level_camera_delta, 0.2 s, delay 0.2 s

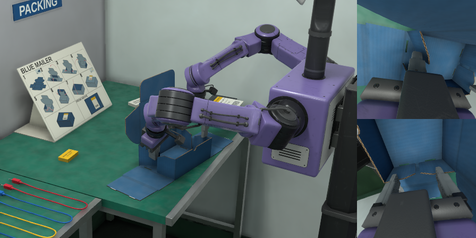R 88 838 1816, -1 100 0, -80 -1 59, 81. L -51 872 1673, -5 91 41, 57 -31 76, 0. Base. Camera 929, 2 40 92, 100 -4 0

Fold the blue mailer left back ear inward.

R500513502500500499501 L497499546479500519500 B500500500
